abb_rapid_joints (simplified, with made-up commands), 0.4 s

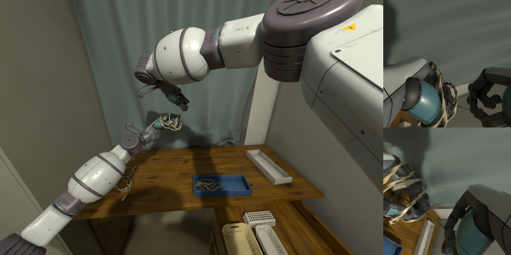R joints 142 1 -118 70 82 -97 50, 803 19 602, -9 -66 -75, 99 -12 -2, 0, tips 23 50 134, 28 65 136, 9 55 85. L joints 62 37 -35 95 122 -20 38, 819 76 547, 0 -95 30, -100 0 -1, 0, tips 24 -51 152, 31 -72 154, 6 -63 152. Torso joints 520. Base. Head 0 23. Camera 179 0 770, 92 0 -39, 0 -100 0
T_ROB_R: MoveAbsJ [141.8,1.2,-117.7,70.2,81.6,-96.8,50.1], v10, fine, tool0;
T_ROB_R: g_MoveTo 0.0;
T_ROB_R: Set_thumb [22.9,50.3,133.5];
T_ROB_R: Set_index [27.7,65.0,135.6];
T_ROB_R: Set_middle [8.6,54.6,85.3];
T_ROB_L: MoveAbsJ [61.7,36.9,-34.5,94.9,122.5,-19.8,38.4], v10, fine, tool0;
T_ROB_L: g_MoveTo 0.0;
T_ROB_L: Set_thumb [23.7,-51.0,151.6];
T_ROB_L: Set_index [30.5,-71.5,154.3];
T_ROB_L: Set_middle [6.0,-63.2,151.7];
Set_torso [519.8];
Set_base [0.0,0.0,0.0];
Set_head [0.0,22.8];

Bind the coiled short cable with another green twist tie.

T_ROB_R: MoveAbsJ [141.2,3.4,-116.6,71.5,83.0,-94.2,52.4], v30, fine, tool0;
T_ROB_R: Set_thumb [26.0,63.3,126.6];
T_ROB_R: Set_index [30.7,53.0,128.6];
T_ROB_R: Set_middle [8.7,54.6,85.8];
T_ROB_L: MoveAbsJ [61.4,36.8,-34.6,94.8,122.5,-19.9,38.2], v10, fine, tool0;
T_ROB_L: Set_thumb [24.5,-73.3,142.3];
T_ROB_L: Set_index [29.3,-52.2,146.2];
T_ROB_L: Set_middle [6.4,-60.0,150.3];
Set_torso [521.5];
Set_base [0.0,0.1,0.0];
